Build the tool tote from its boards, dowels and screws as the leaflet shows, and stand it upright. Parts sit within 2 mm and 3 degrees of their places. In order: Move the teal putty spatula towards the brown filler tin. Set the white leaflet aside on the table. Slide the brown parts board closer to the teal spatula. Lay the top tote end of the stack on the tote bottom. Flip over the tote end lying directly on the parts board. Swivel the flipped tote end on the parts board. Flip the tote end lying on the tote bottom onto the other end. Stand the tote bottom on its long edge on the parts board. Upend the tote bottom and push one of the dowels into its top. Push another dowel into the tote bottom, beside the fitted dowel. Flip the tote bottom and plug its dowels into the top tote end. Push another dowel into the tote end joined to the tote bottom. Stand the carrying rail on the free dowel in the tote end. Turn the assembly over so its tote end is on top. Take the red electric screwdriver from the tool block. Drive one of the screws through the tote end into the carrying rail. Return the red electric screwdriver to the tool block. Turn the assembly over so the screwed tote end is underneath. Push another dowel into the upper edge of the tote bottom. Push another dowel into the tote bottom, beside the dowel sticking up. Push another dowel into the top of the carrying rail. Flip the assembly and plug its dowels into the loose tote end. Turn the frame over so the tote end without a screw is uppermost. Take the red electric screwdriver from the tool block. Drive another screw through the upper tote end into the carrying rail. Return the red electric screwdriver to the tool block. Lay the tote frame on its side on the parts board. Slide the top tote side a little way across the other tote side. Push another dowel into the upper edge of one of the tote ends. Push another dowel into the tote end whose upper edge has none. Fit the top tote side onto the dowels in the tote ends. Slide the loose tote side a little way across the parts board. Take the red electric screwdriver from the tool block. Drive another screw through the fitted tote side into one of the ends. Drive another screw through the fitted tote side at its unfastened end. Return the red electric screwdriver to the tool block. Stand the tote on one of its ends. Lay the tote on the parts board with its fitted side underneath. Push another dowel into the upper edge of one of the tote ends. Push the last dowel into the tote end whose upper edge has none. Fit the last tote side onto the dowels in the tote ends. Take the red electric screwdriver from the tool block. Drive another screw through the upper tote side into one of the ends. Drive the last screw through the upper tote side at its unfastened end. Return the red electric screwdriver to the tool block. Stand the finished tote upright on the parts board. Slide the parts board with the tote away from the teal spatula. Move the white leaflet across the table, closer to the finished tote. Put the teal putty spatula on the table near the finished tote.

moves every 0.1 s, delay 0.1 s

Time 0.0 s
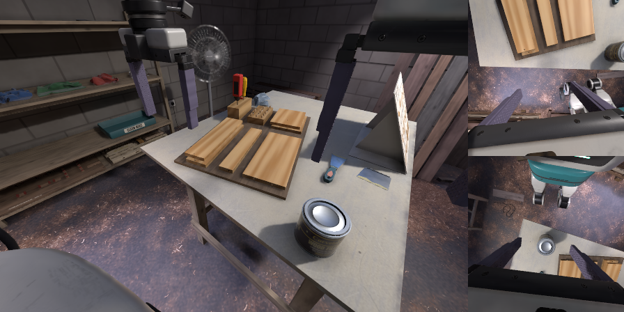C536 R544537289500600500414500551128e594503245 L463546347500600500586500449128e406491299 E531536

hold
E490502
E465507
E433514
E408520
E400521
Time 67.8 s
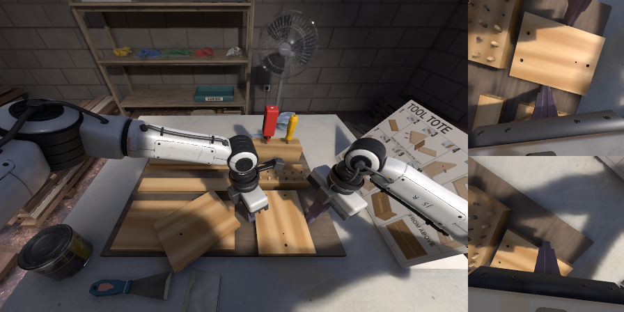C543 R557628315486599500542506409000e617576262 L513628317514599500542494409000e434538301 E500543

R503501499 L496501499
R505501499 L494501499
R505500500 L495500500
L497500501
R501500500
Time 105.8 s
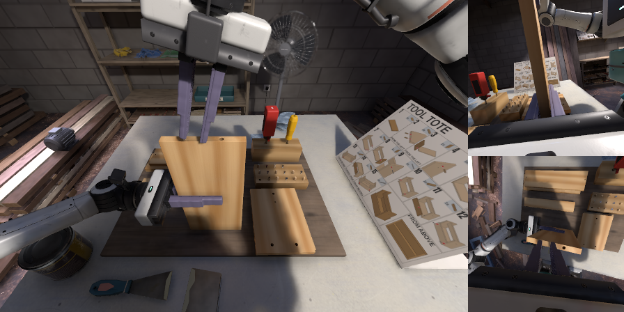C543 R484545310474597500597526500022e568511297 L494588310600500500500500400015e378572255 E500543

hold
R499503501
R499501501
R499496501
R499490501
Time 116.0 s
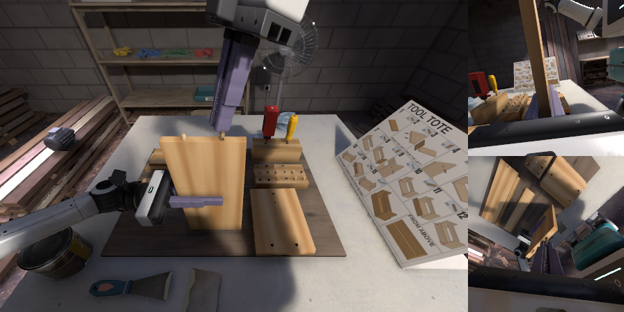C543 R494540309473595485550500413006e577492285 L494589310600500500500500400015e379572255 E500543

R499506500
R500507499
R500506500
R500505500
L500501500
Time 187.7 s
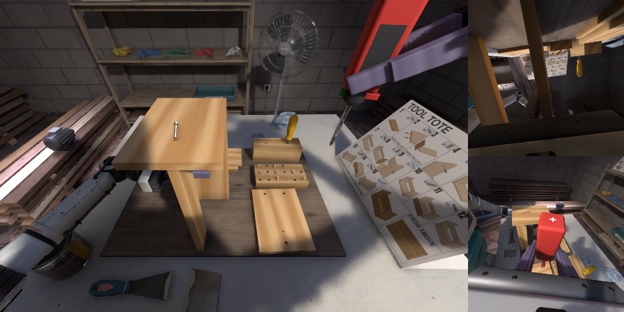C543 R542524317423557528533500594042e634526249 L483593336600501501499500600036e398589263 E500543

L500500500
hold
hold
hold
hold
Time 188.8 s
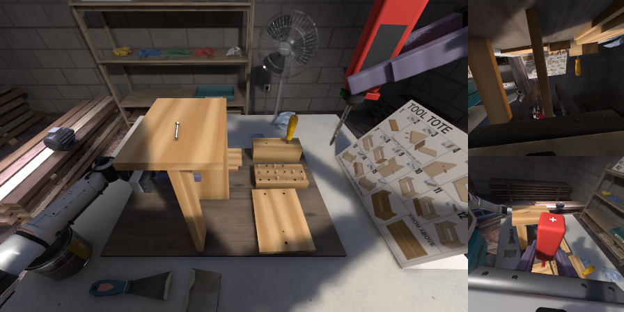C543 R542524317423557528533500594042e634526249 L475593336600500501499500600050e395588261 E500543

L452498499500501501500
L459490497499501501500
L469480495497500502470
L482465491494500505500
L494452488491500506500
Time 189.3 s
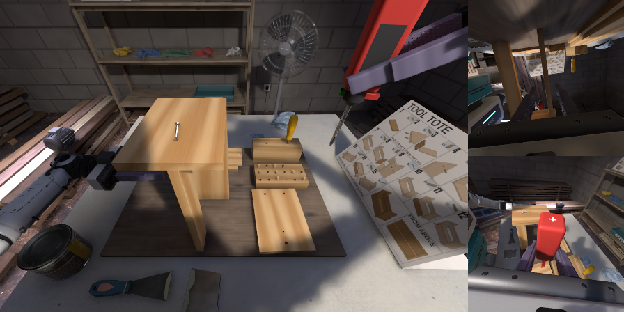C543 R542524317423557528533500594042e634526249 L452589334600502501499503600050e387581259 E500543

L500446485490500507500
L501444485490500506500e479469493
L501443485490500506500
L502443485490500506500
L502443485490500506500
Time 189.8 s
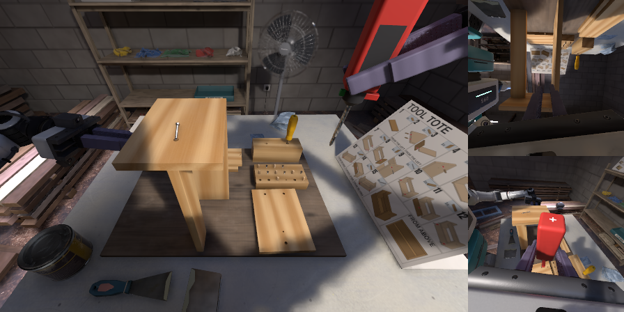C543 R542524317423557528533500594042e634526249 L451560327599515500497521598020e375565254 E500543

L501443485490500507500
L501443484490500507500
L502444485489500506500
L504450487489498507500
L506457489489496508500
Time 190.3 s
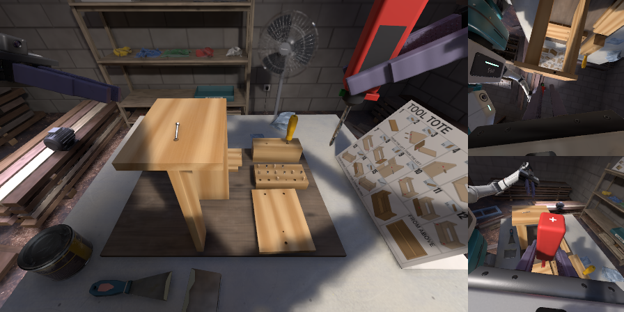C543 R542524317423557528533500594042e634526249 L452528318596528496493539592020e374551260 E500543

L509467492488493509500
L511477495488490511500
L514489498488487513500
L517498501487484514500
L519505503487482515500
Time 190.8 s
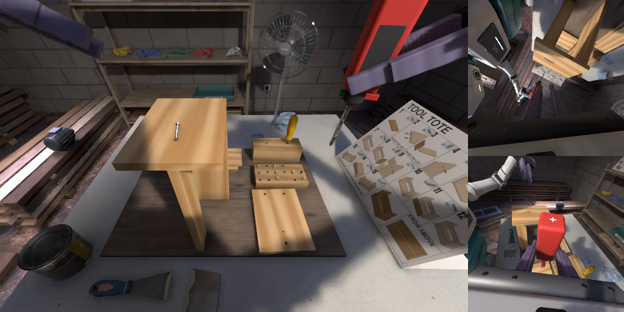C543 R542524317423557528533500594042e634526249 L457512315588547502469554578020e377536267 E500543

L519510503487481516500
L519511503487480516500
L519511503487480516500
L518511502487481517500
L517511500487481517500
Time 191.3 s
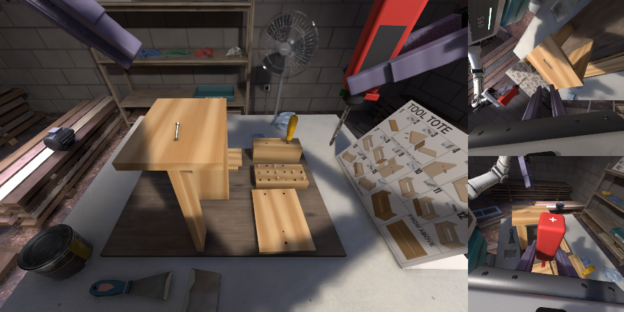C543 R542524317423557528533500594042e634526249 L468517317566573515429555545020e384523274 E500543

L514513499488481517500
L511515497488482518500e529471511
L509517494488483519500e528466504
L506519492489485520500e527463498
L503520490490486520500e527465496
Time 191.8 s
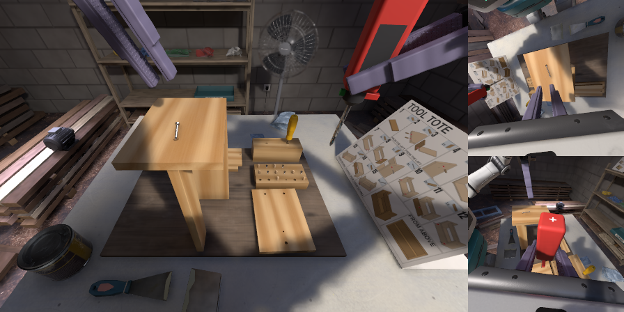C543 R542524317423557528533500594042e634526249 L475525315532594512405531504020e399506281 E500543

L500519490491488519500e527471497
L499514492494491514500e522480498
L500509495496494509500e514489498
Le507495499
L500501499
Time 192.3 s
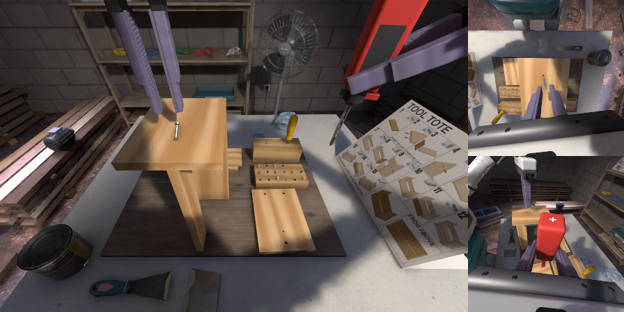C543 R542524317423557528533500594042e634526249 L476534311501600500402501482020e412492279 E500543

hold
hold
hold
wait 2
L500503499
L501506499500501500500e499497497
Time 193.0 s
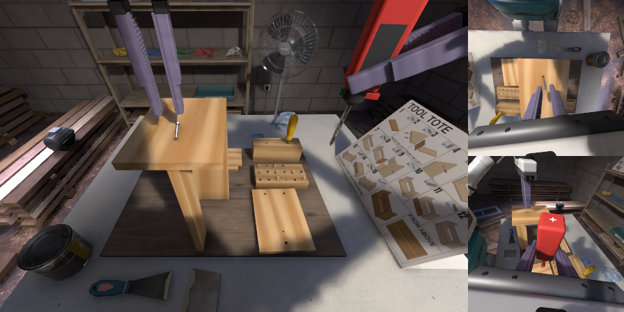C543 R542524317423557528533500594042e634526249 L476534311500600500402500482020e412492279 E500543

L502511499500502500500e499495496
L503515498500502500500e498499499
L502514499e498503501
L501511500500501500500
R500499500 L501508499
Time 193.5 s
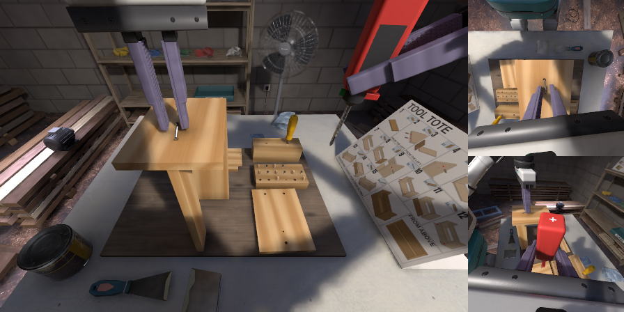C543 R542524317423557528533500594042e634526249 L477540310500600500401500484020e411491279 E500543

L501506499
L500504500
hold
hold
L499504501500500500480
hold
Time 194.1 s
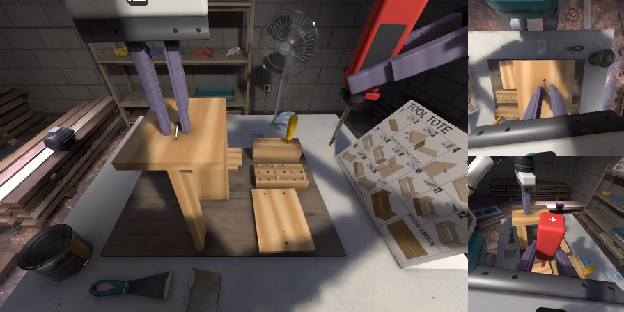C543 R542524317423557528533500594042e634526249 L477542310500600500401500485020e411492279 E500543

hold
L500504501
hold
hold
L501503501
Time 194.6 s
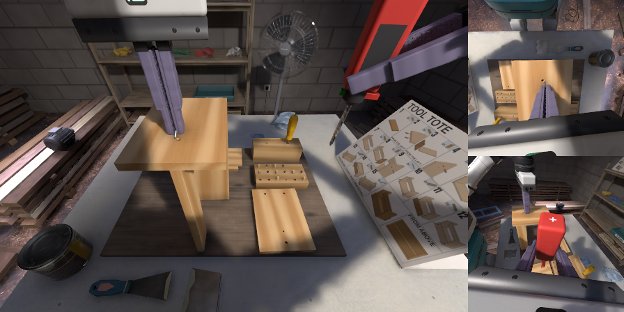C543 R542524317423557528533500594042e634526249 L477542310500600500401500485003e411492279 E500543

L501502501
L501499501
L500495501
L500492500
L500492499
